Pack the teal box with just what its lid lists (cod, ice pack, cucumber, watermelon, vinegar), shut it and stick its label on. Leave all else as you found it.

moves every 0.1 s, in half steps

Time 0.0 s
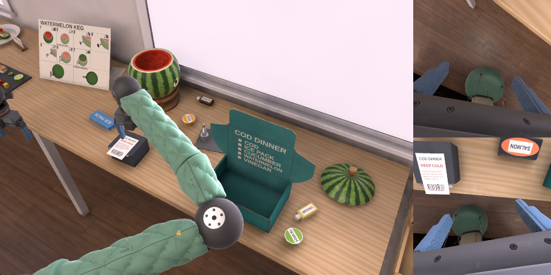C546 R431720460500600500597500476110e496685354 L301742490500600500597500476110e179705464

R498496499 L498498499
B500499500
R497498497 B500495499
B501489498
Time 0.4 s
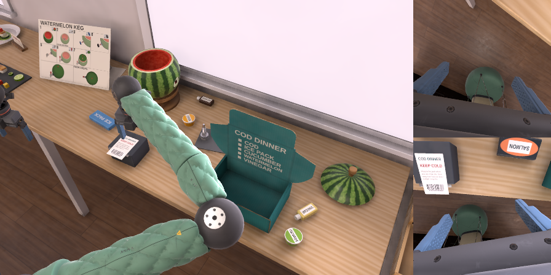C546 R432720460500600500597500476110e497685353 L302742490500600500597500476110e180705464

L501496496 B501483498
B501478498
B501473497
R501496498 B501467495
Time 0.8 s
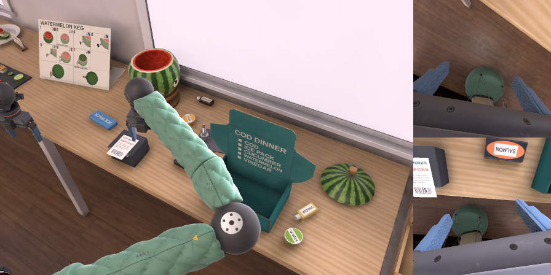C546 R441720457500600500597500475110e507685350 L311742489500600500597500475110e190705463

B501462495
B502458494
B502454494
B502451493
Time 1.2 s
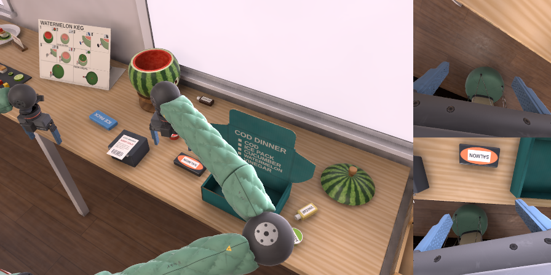C546 R464720450500600500596500473110e524685343 L335742484500600500596500473110e209705461

B502446492
B502444492
B503441492
B503440492
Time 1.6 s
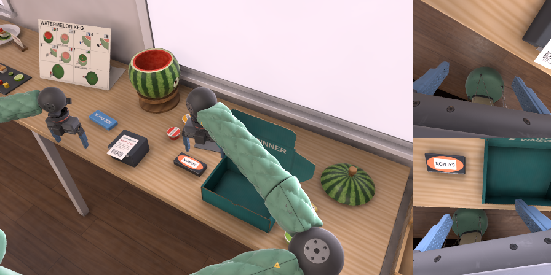C546 R492720441500600500596500471110e549685333 L363742478500600500596500471110e237705459

B502437492
B502436492
B503435491
B503436491
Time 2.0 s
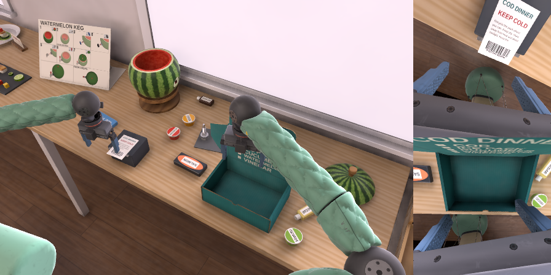C546 R518720432500600500595500469110e576685321 L391742472500600500595500469110e267705454

B502434491
B502436491
B502436491
B503437492
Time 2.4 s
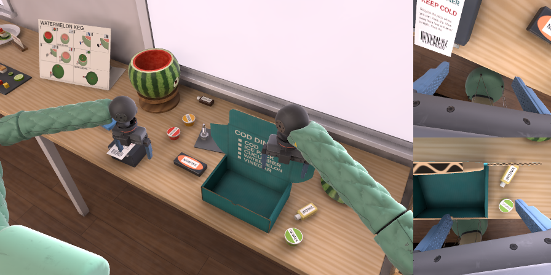C546 R552720419500600500594500466110e604685308 L426742462499600500594500466110e299705449

B503442492
B502442491
B502445492
B502450494
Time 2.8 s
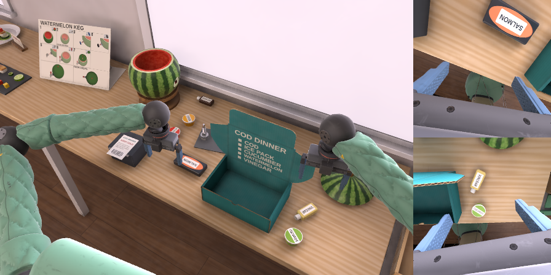C546 R579720408500600500593500464110e627685296 L454742455500600500593500464110e326705444

B502452494
B502457494
B502460494
B501466496
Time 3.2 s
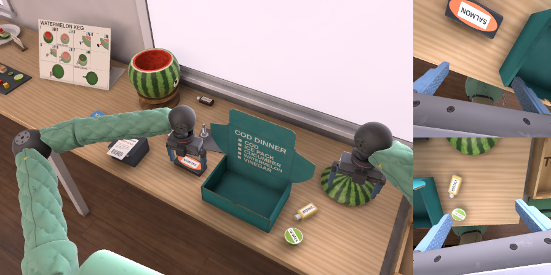C546 R598720400500600500593500462110e646685286 L474742448500600500593500462110e347705440

B501471496
B501476496
B501481498
B500488499
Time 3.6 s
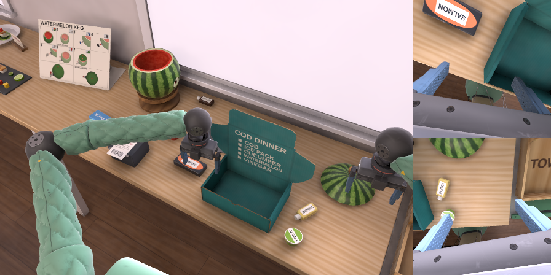C546 R608720395500600500592500461110e656685281 L484742445499600500592500461110e358705437

B500493499
hold
hold
hold
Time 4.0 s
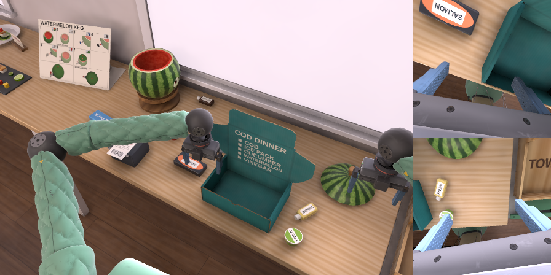C546 R609720395500600500592500461110e658685280 L485742445500600500592500461110e360705437

hold
hold
R476496508501502513500 L483498511500494500472
R447492520504504529500 L464500527500488500500
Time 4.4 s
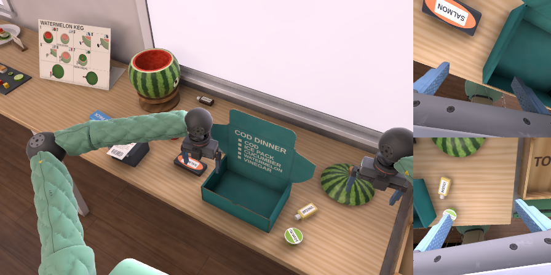C546 R606720396493600501592507460110e658685280 L483742446499600500593500464098e359705437

R417484537507506548500 L443502547500482500500
R396472548511508562500e500520532 L430502561500478500500
R388454558511512573500e501524537 L421502566500474500500
R390434563510518579500e500528539 L418502569501474498500
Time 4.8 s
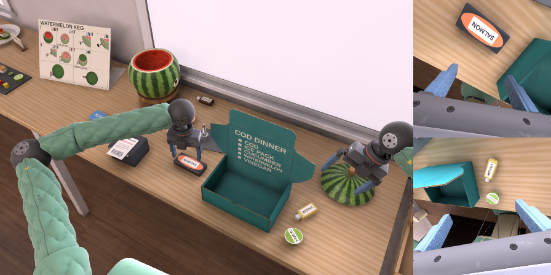C546 R584713407449585509575550456110e658689285 L468743460500600499598500480082e348707431

R405418569508522580500 L418504569503474499500
R421404572506526579500 L415504570502474501500e459506473
R440392578503528581500 L415504570500476500500
R461388579498530578500e498540544 L418504567500478500500
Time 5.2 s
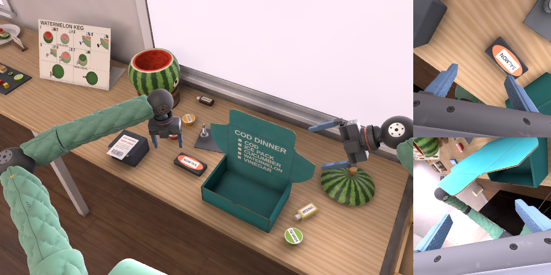C546 R570696421416550523533579448110e658697292 L452745473500600500600500497082e337709424

R483384583494532577500e496534544 L418506567502480501500
R503386587492534576500e495542547 L417506567502480501500
R524392588486534576500e493550551 L417506567500482500500
R544398592481534576500e491546550 L416506568500482500500
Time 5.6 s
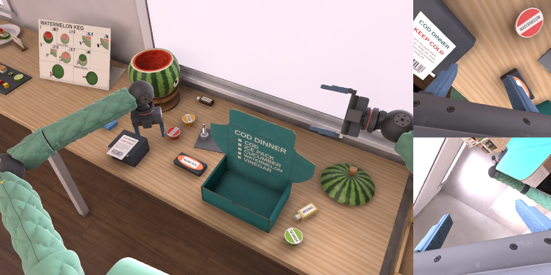C546 R571670443411497545468574441110e657704300 L432747491501600499599499513082e330710419

R559414591480532574500e490546550 L417510565502482501500
R571424594475532576500e487552555 L415510566501478503500
R579440590472530573500e486550553 L419510565501476503500e500508500
R586456589468528571500e483548556 L419512565502474501500e503514503
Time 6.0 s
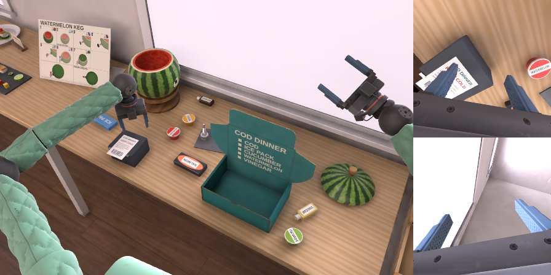C546 R584656461431468565428538442110e655712309 L416749504500600499596500528082e326710416

R589480588464524572500e483546556 L417518565502472501500e505514504
R587492587462522571500 L419512565502470501500
R584518584458520570500 L417516565502466501500
R577536583455518568500 L419516565502466501500
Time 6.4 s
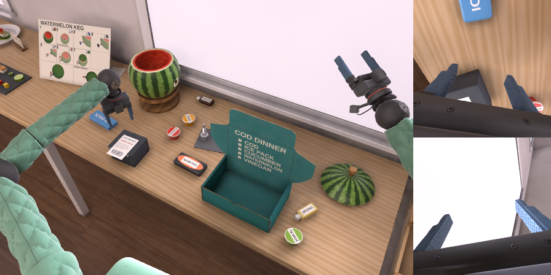C546 R604657482465463586415473454110e652718317 L395754520500600500586500551082e325713415

R564564580447518561500 L419516565502466501500
R552588578439520552500e485430528 L421516566502464501500e527504523
R548612565434524537500e483416528 L421516562500464500500e534502528
R540632552429528522500e478426534 L426514559502468501500e538504530
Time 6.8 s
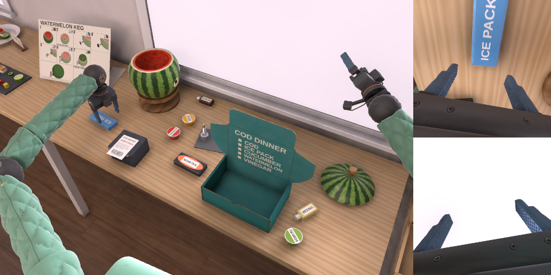C546 R615678499487497599427433489110e650707322 L378759535500600499570500572082e328713417

R541642533428532515500e474438539 L442512546502474501500e536506529
R535644520428534515500 L463508531502482501500
R522636510432534525500 L483502517
R497620501440534539500 L498498506
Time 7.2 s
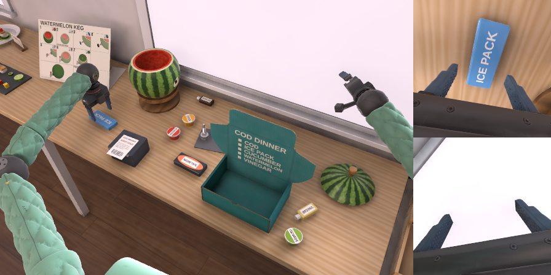C546 R621708503508546588443430542110e645697329 L371761541500600500561500579082e331714420

R475604486445538548500e462496567
R502494494501500498500 L500492494
hold
hold
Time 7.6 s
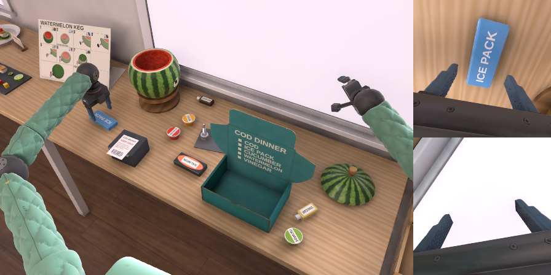C546 R620710502508550586446429546110e644697331 L371760541500600500562500579082e331714420

R501494498500500500500
R501496496
R502496494500500500472
R495502492497504503500
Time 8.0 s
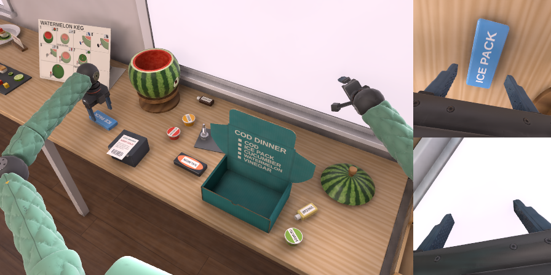C546 R620710502508550586446430547104e644697331 L371761541500600500562500579082e331714420

R488512487493508506500
R478526479488514510500
R468538471480520514500
R462544466477524515500
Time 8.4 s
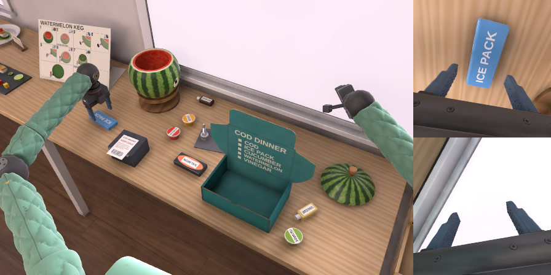C546 R614717498514561578459432561082e643697332 L371761541500600500562500579082e331714420

R462544464476524517500
R462546464476526519500e479496533
R464546465476526517500
R460544463475524516500
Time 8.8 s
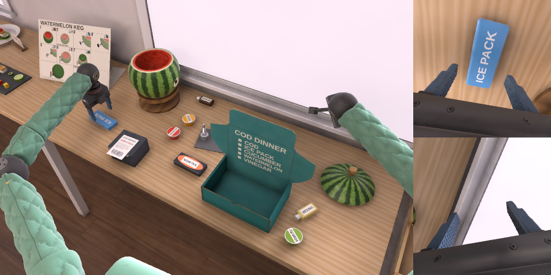C546 R606728490519575563481440578082e641695336 L371761541500600500562500579082e331714420

R460544463475524516500
R459546463476526519500
R459546463476526519500
R459544463475526516500e474508539
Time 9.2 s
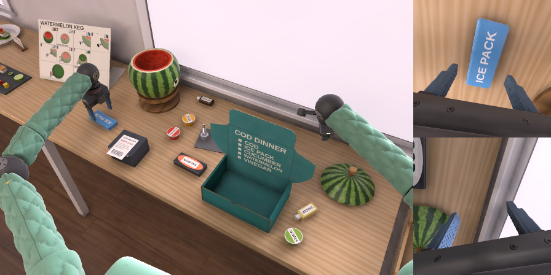C546 R598737484518586547501452588082e638696341 L371761541500600500562500579082e331714420

R459544463475524516500e474510539
R458544465476524519500e473514541
R459544463476526519500e477522538
R459542463476526517500e477524536
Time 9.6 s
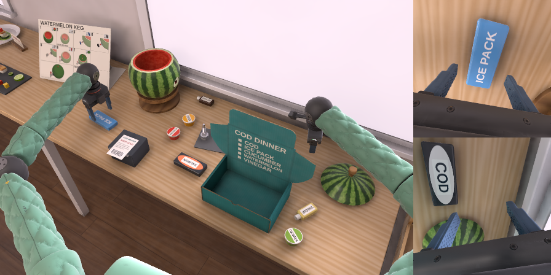C546 R588748476513596524526473593082e635698346 L371761541500600500562500579082e331714420

R456542464476524517500
R456542464476524519500
R460540465476524517500
R465534469480520514500
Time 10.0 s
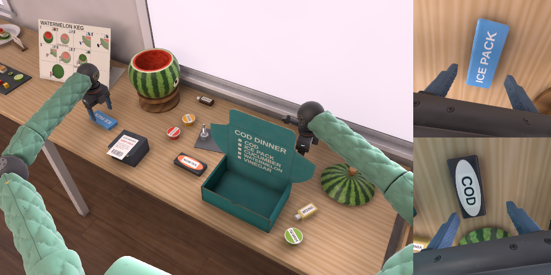C546 R578758469504600506545493589082e632703350 L371761541500600500562500579082e331714420

R473522477485514511500
R484512485491508507500
R495502492497504503500
hold
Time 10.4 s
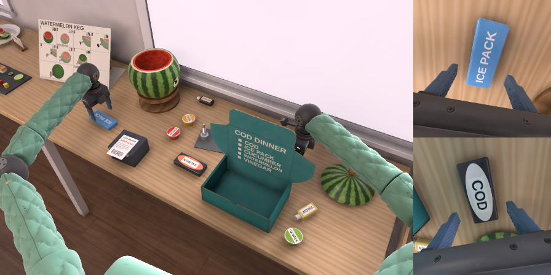C546 R575761466499600500550500587082e632705352 L371761541500600500562500579082e331714420

R503496499
R503498499500500500497
R495506502
R484518507501500498494
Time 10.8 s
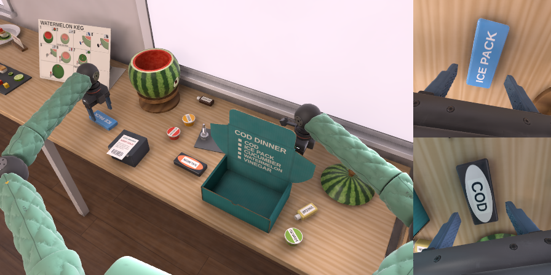C546 R574762467500600500550500587075e631706352 L371761541500600500562500579082e331714420

R482534508e479520526
R485550505e479524526
R491552501
R496544499
